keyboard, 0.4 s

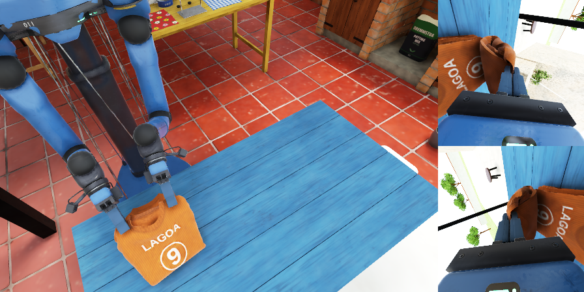R -323 685 253, 53 50 -68, -31 87 39, 6. L -191 685 328, 35 49 -79, 21 -87 -45, 6. Base. Camera 1676, -6 79 61, 100 7 0

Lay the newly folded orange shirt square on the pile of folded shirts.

R> a14 f16 w24 k1 l1 x1 L> a15 f17 w24 k1 l1 x3
